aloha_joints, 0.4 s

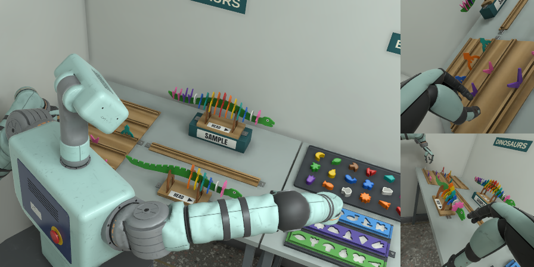R joints 94 58 -129 70 -149 -69 -69, 499 -235 172, -32 32 -89, 41 89 17, 81, tips 13 -10 103, 18 89 104, 3 90 105. L joints -22 28 45 119 79 -93 15, 250 536 109, 1 -1 -100, -98 -21 -1, 6, tips 13 -26 104, 13 -53 105, 5 -37 62. Torso joints 311. Base. Camera -416 -812 1354, 54 53 -65, 74 -67 7
[-0.389, 0.489, 0.784, 2.081, 1.379, -1.615, 0.263, 0.08, 0.013, -0.026, 0.104, 0.013, -0.053, 0.105, 0.005, -0.037, 0.062, 1.648, 1.010, -2.254, 1.215, -2.598, -1.209, -1.206, 1.00, 0.013, -0.010, 0.103, 0.018, 0.089, 0.104, 0.003, 0.090, 0.105, 0.311, 0.000, 0.000, 0.000]

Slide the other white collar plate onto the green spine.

[-0.375, 0.454, 0.881, 1.880, 1.280, -1.503, 0.160, 0.08, 0.013, -0.027, 0.104, 0.013, -0.053, 0.105, 0.005, -0.037, 0.062, 1.648, 1.009, -2.254, 1.213, -2.597, -1.210, -1.206, 1.00, 0.013, -0.010, 0.103, 0.018, 0.089, 0.104, 0.003, 0.090, 0.105, 0.311, 0.000, 0.000, 0.000]
